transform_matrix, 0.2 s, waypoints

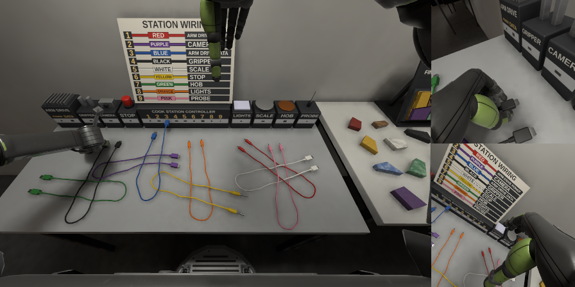R 427 1 1265, 0 0 -100, 100 0 0, 96, tips 15 -12 123, 21 106 124, 4 106 125, -13 107 122, -28 104 102. L 554 487 837, 43 -6 -90, -10 -99 2, 8, tips 15 -30 124, 15 -62 125, 6 -43 74, -10 -40 66, -22 -39 60. Base. Head 0 51. Camera 99 3 1416, 62 0 -78, 0 -100 0
right matrix: 0.000 1.000 -0.002 0.427 1.000 0.000 -0.001 0.001 -0.001 -0.002 -1.000 1.265; gripper: 0.096; thumb: 0.015 -0.012 0.123; index: 0.021 0.106 0.124; middle: 0.004 0.106 0.125; ring: -0.013 0.107 0.122; little: -0.028 0.104 0.102
left matrix: 0.896 -0.100 0.434 0.554 -0.082 -0.995 -0.059 0.487 0.437 0.018 -0.899 0.837; gripper: 0.008; thumb: 0.015 -0.030 0.124; index: 0.015 -0.062 0.125; middle: 0.006 -0.043 0.074; ring: -0.010 -0.040 0.066; little: -0.022 -0.039 0.060
base: 0.000 0.000 0.000
head: 0.002 0.897

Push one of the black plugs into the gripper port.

right matrix: 0.000 1.000 -0.001 0.426 1.000 0.000 -0.001 0.001 -0.001 -0.001 -1.000 1.265
left gripper: 0.004; thumb: 0.015 -0.032 0.124; index: 0.016 -0.060 0.125; middle: 0.006 -0.043 0.075; little: -0.022 -0.039 0.059
